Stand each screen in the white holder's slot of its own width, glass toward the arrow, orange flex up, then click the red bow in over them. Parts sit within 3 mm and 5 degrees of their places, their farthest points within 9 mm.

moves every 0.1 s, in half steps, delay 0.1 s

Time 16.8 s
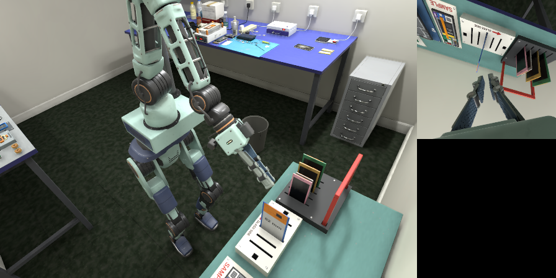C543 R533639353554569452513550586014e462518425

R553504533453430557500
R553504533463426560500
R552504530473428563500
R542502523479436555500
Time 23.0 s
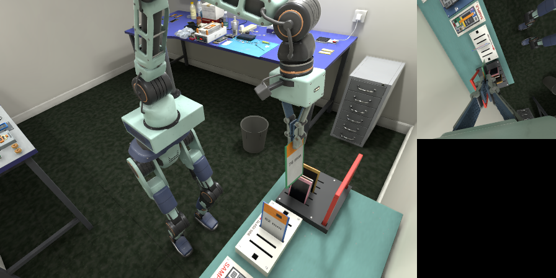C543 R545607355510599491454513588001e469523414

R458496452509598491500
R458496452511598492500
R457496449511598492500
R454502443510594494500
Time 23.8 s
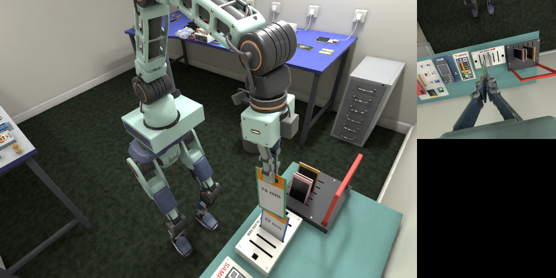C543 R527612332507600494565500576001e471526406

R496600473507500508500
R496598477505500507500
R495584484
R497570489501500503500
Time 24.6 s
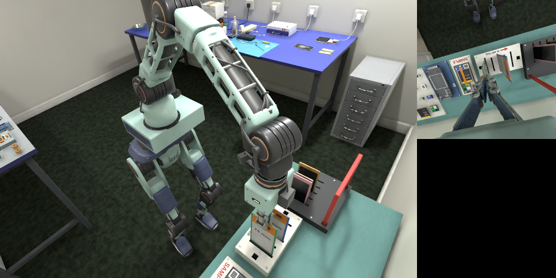C543 R524646324500600500567500574001e483539391

hold
hold
hold
R500500500
R501506503
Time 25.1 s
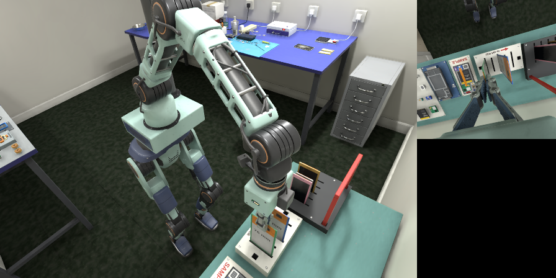C543 R524646324500600500567500574001e483539391

R501510503
R501512503
R500512500
R500510500
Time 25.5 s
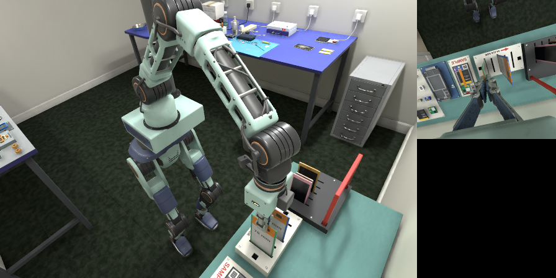C543 R525648324500600500567500574001e483540391

R500510500
R500512500
R500512500
R500510500
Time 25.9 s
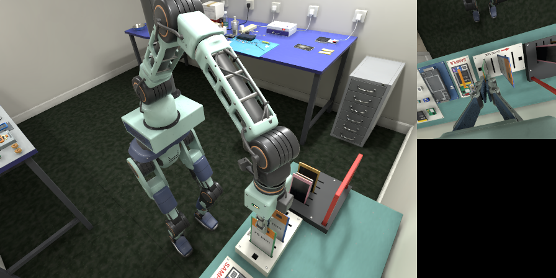C543 R525651324500600500567500574001e484540390

R500510500
R500512500
R500512500
R500510500
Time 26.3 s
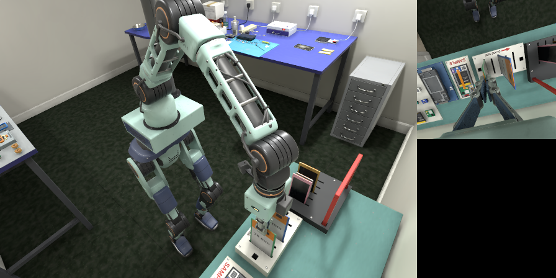C543 R525653324500600500567500574001e484541389

R500510500
R500510500
R500510500
R500508500
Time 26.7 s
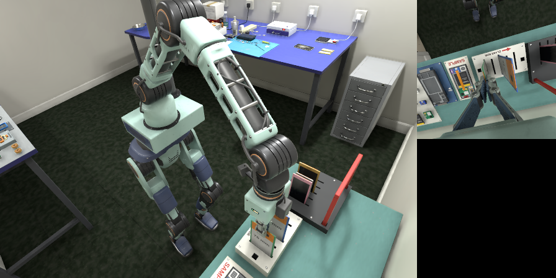C543 R525656324500600500567500574001e485542389

R500506500
hold
hold
R500500500
hold
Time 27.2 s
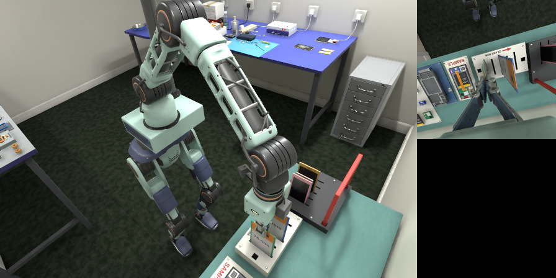C543 R525656324500600500567500574001e485542389

hold
hold
R500500500500500500510
R501500498500500500508
hold
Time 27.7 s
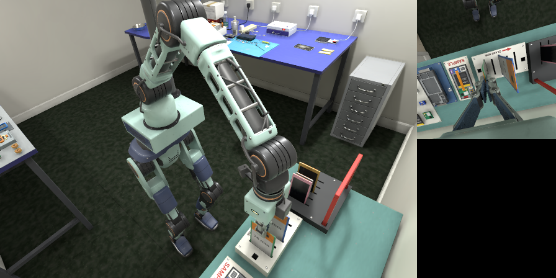C543 R525656324500600500567500574010e485542389

R500500500
R500496500
R500486500
R500468500500498500500
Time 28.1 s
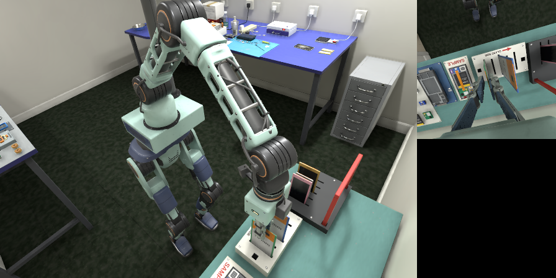C543 R525655324500600500567500574014e485542389

R503438504500492500500
R513426514500474500500
R531446535502440501500
R545474552502416501500
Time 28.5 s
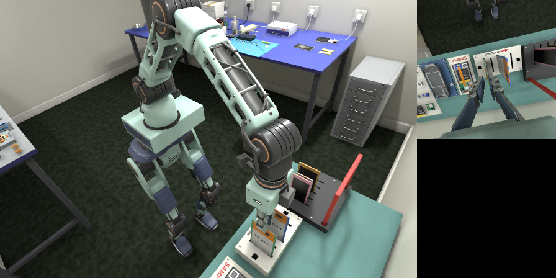C543 R526644325500600500560500580014e482538392

R548490554502404501500
R543500551500400500500
R542504548501400498500
R542506548503402499500
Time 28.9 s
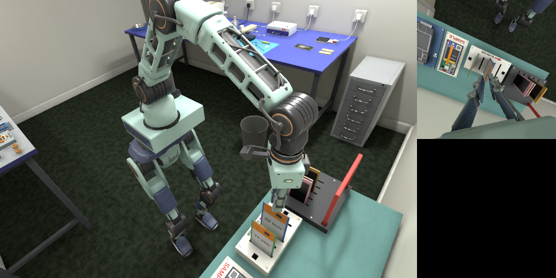C543 R536641337499600500487500599014e481536395

R542506548500400500500
R542506548500398500500
R542504548501400498500
R543506546501402498500
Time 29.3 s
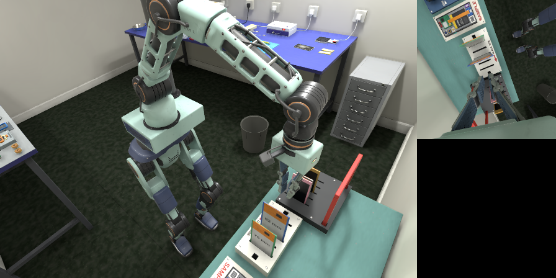C543 R546642348499600500422499563014e481536394

R542506548500400500500
R542504548500402500500
R542504548501400498500
R544506549501400498500
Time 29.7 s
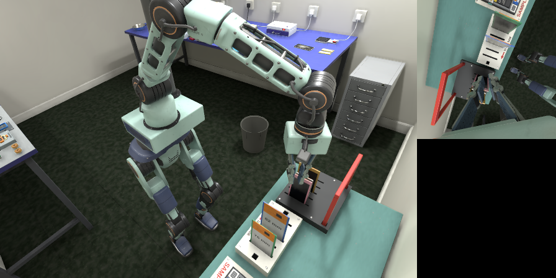C543 R554643357499600500400499503014e483538394

R547508555500402500500
R549510556500416500500
R549514556501440498500
R540518547501466498500
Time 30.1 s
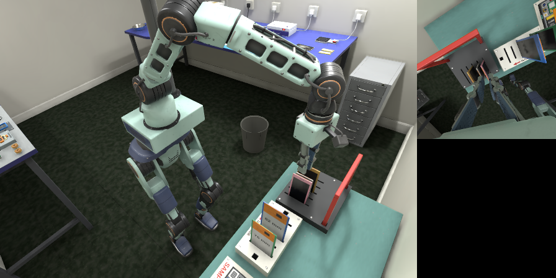C543 R565645370500600500426500433014e488542392

R528522531
R517520519500498500500
R506514506
hold
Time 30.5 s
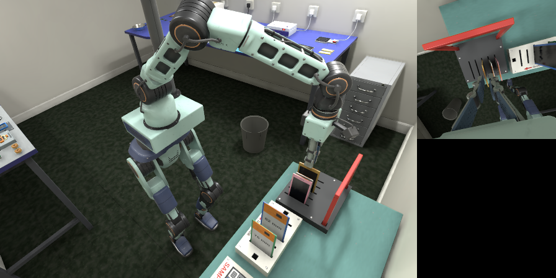C543 R571649376500600500433500426014e492545393

hold
hold
R500500500
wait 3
R499502502
hold
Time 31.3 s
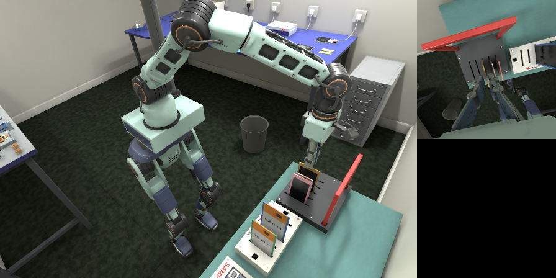C543 R571650376500600500433500426014e492545392

hold
hold
R502508501
R503516504
R501520503
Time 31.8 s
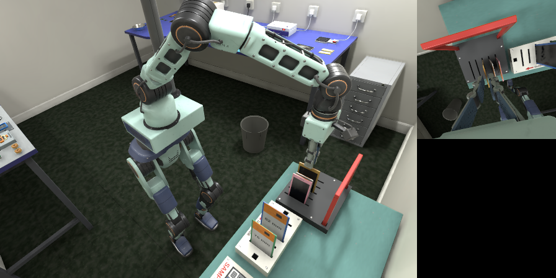C543 R571651376500600500433500426014e492545392

R501522503
R504526505
R507528508
R508520507
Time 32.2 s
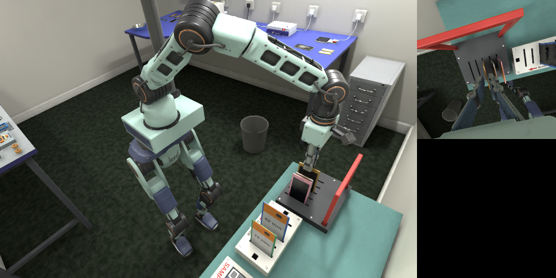C543 R571656377500600500433500426014e495548392

R504510505
hold
R500502500
hold
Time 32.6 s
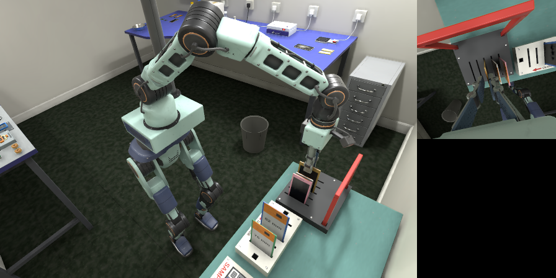C543 R572658378500600500433500426014e495548392

hold
R500500500500500500486
hold
hold
hold
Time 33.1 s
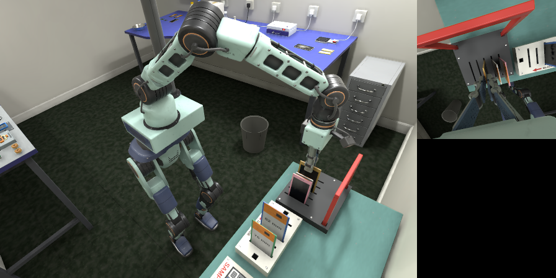C543 R572659378500600500433500426002e495548392

hold
hold
hold
hold
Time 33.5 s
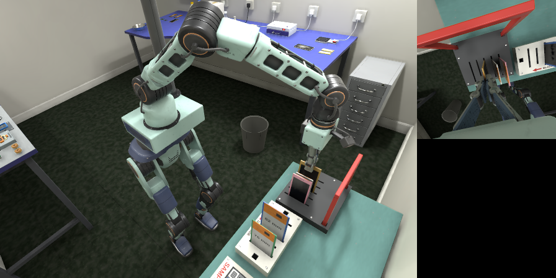C543 R572659378500600500433500426001e495548392

R500484500
R500466500
R500440500
R500420500
